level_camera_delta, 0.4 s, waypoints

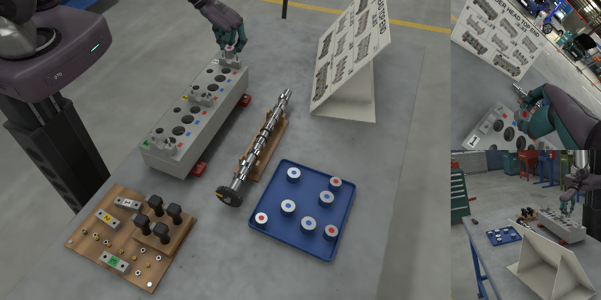R -14 509 807, 1 100 0, 94 -1 -35, 21, tips 15 28 124, 24 63 125, 6 65 125, -11 43 56, -22 41 51. Base. Camera 1568, -4 76 65, 100 5 0

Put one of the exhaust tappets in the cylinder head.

R488556526500512500485t501516496i499493498m500491497r500500500l500500500 B500500500
